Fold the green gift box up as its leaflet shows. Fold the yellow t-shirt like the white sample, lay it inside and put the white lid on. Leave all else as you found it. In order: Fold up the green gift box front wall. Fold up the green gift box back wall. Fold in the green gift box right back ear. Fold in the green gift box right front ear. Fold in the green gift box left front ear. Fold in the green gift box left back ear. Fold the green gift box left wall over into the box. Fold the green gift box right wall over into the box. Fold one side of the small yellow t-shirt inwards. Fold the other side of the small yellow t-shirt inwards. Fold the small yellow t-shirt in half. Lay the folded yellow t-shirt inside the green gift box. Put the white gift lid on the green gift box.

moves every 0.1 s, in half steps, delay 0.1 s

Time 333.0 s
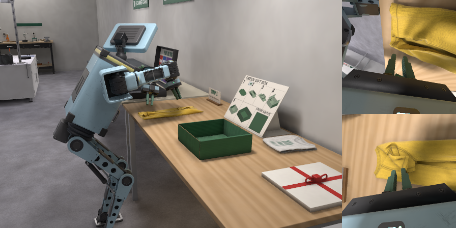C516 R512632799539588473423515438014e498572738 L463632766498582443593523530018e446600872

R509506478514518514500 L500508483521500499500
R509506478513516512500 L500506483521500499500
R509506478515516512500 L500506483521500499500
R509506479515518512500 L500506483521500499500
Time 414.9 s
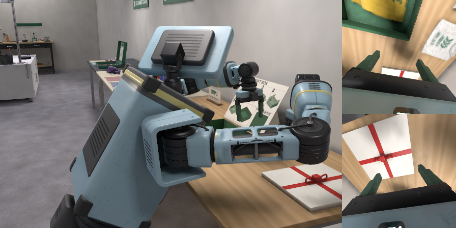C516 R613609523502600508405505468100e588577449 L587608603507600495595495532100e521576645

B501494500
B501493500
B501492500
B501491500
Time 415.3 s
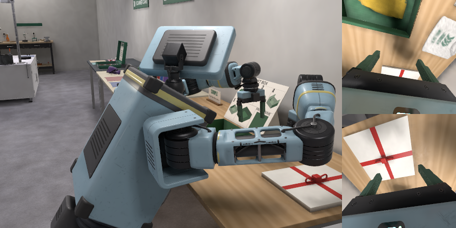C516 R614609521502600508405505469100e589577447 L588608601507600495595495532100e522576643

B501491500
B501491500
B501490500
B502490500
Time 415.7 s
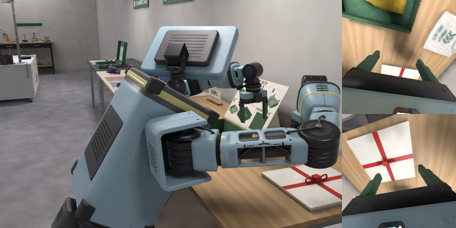C516 R616609517502600508405505469100e591577443 L590608597507600495595495532100e524576639

B502490500
B502490500
B501489500
R500500500 B501489500
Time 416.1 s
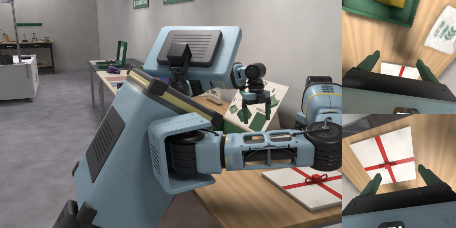C516 R619609513502600508405505469100e593577439 L592608593507600495595495532100e526576635

B501490500
B502490500
B502490500
B501490500
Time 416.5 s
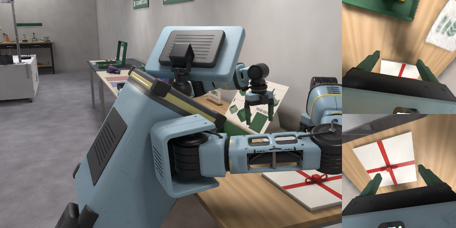C516 R621609509502600508405505469100e596577434 L594608588507600495595495532100e528576630

B501491500
B501491500
B501492500
B501493500
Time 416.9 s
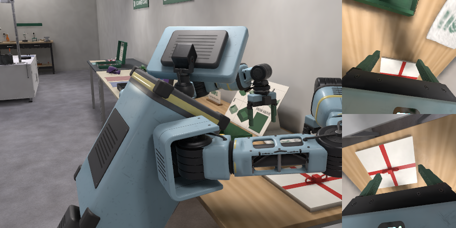C516 R623609505502600508405505469100e597577431 L596608585507600495595495532100e530576627

B501493500
B501494500
B501495500
B501495500
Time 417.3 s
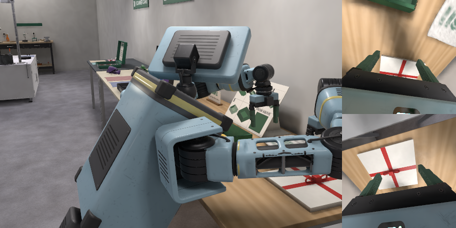C516 R624609502502600508405505468100e598577429 L597608582507600495595495532100e531576625

B500496500
B500497500
hold
hold
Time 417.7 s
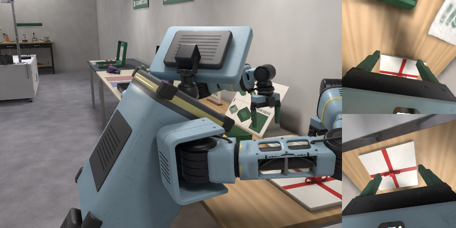C516 R625609501502600508405505469100e599577427 L598608580507600495595495532100e532576623

hold
hold
hold
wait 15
R488500492500500500460 L505504490500492500460
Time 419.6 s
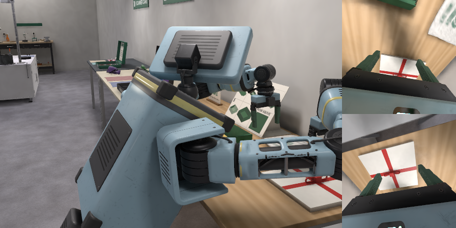C516 R625609501502600508405505469100e599577427 L598608581507600495595495532100e532576623

R472498483500500500460 L511506479500484500460
R460498472500500500460 L519510470500476500460
R451498467500500500460 L521512464500470500470
R449496466500500500460 L521514460500468500500
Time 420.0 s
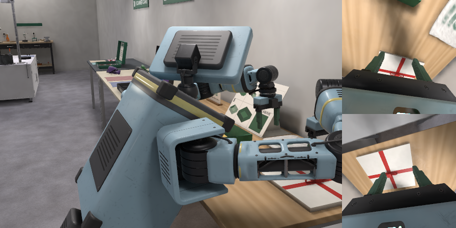C516 R619609497503600508405505468064e598577423 L600609577508600495590495543068e535577621

R447496466500500500470 L523514459499470498500
R446498464 L523514459501468497500
R447498466e485494461 L523514459502468499500
R447496466 L523514459500468500500
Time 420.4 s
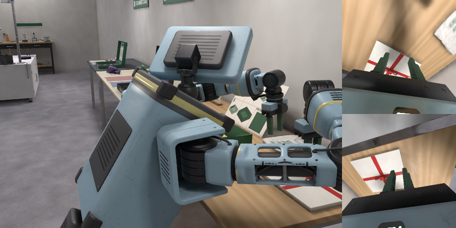C516 R606608489503600508405506469020e595577411 L606613566509600498575494566052e542577612

R449496466 L521514460499468498500
R451498467 L521514460499468498500
R455498472 L523514459499470498500
R466498478501500502500 L523514459500470500500e522494462
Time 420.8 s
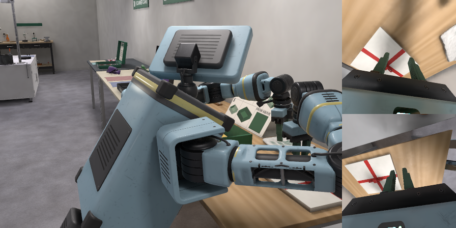C516 R595607482503600508405506469020e591577404 L611616557510600500557494582052e548578604

R477498485 L522514462500468500500
R488498492 L524514461499468498500
L525518463499468498500
L525522465499468498500
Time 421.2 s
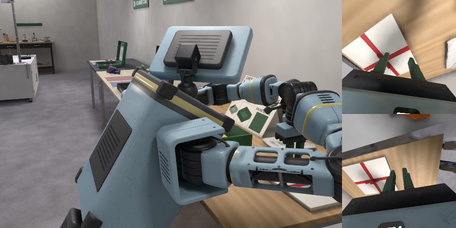C516 R590607479503600508405505469020e590577402 L616619549510599502535494593052e553578595

L526524467497470499500
L527528469497470499500
L529530470497468499500
L529530470497468497500
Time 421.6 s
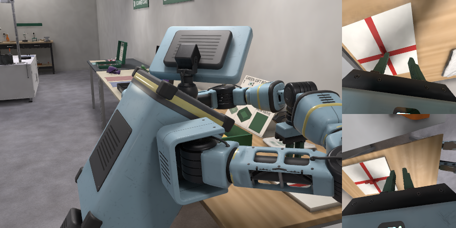C516 R591607479503600508405505469020e590577402 L622625541509599503512495599052e556581585

L529532470497468497500
L530532472497470497500
L530532472497470499500
L528528472497472499500
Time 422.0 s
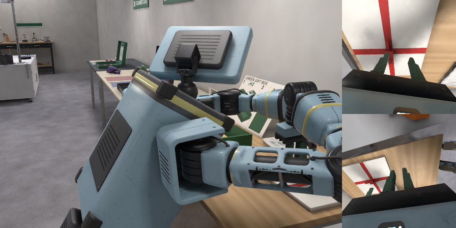C516 R591607479503600508405505469020e590577402 L628632535510599503487498599052e559585574

L525524476497474497500
L519520482499480496500
L513514489499486498500
L506508493
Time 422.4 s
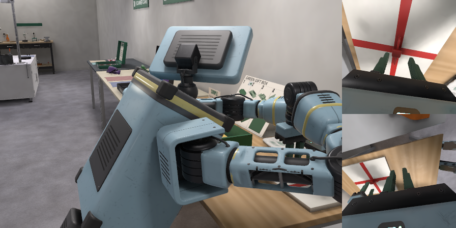C516 R591607479503600508405505469020e590577402 L633637530510599503471500596052e560586566

L501502497500498500500
hold
hold
hold
hold
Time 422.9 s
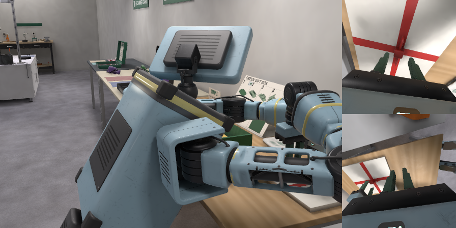C516 R591607479503600508405505469020e590577402 L633638529510599504468500595052e560587564

L500502500500500500488
L502508499
L502512499
L500512500
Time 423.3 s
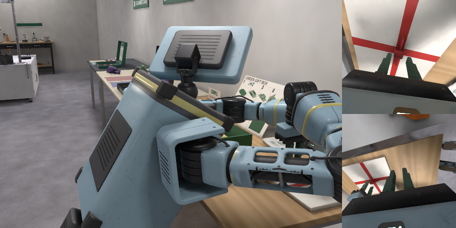C516 R591607479503600508405505469020e590577402 L634639529510599504468500595040e560587564

L500510500
L500512500
L501512497
L501512497
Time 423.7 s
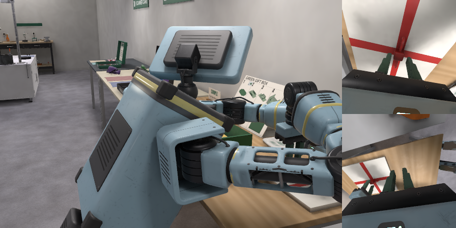C516 R591607479503600508405505469020e590577402 L634642529510599504468500595040e560588564

L500512500500502500500
L500512500
L500510500
L499510498
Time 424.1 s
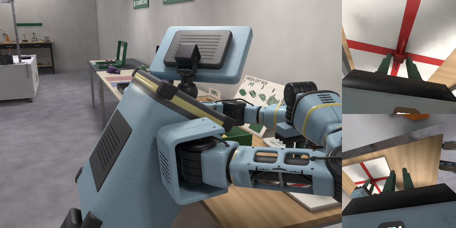C516 R591607479503600508405505469020e590577402 L634644529510599503469500595040e560590563

L500512500
L500512500
L500508500
hold
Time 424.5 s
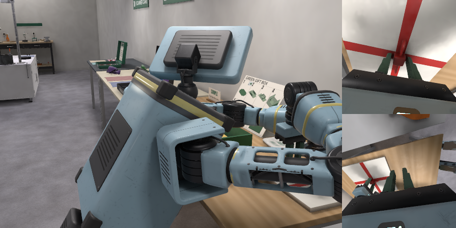C516 R591607479503600508405505469020e590577402 L634647529510599503469500595040e560591563

hold
L499500498500500500460
hold
hold
hold
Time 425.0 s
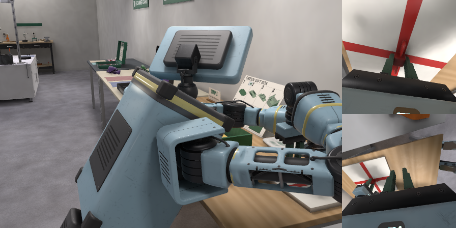C516 R591607479503600508405505469020e590577402 L634647529510599504469500595027e560591563

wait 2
L496482501e499482513
L492460503500502500500
L486440507500504500500
L478432510498506501500
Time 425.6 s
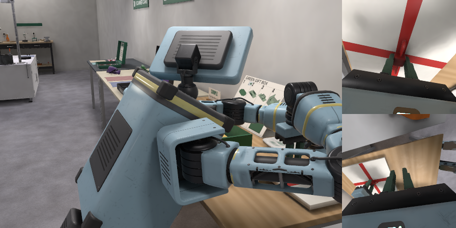C516 R591607479503600508405505469020e590577402 L633643529510599504469500595027e560588566

L470436524498514501500
L462446535500520500500
L456452542501524502500
L453454545499526503500
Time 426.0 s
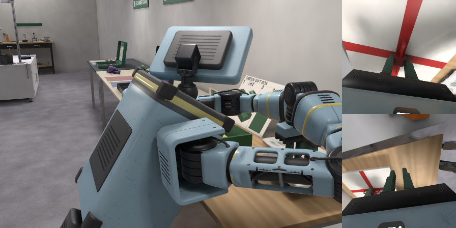C516 R591607479503600508405505469020e590577402 L625628535511599502481500598027e557582582

L452458548499526503500
L452460550501524502500e472480568
L451466552501526502500e467482568
R500500500 L450472555500526500500e464490569
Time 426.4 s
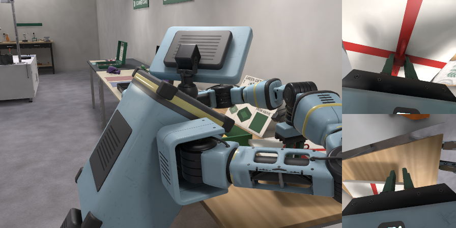C516 R591607479503600508405505469020e590577402 L615618546511599500501500600027e551578598

L451484559500528500500e459498568
R500500504500500500490 L450492561501530502500
R493500522503500501500 L450496561499530503500
R484500544505498502500 L450500561499528503500
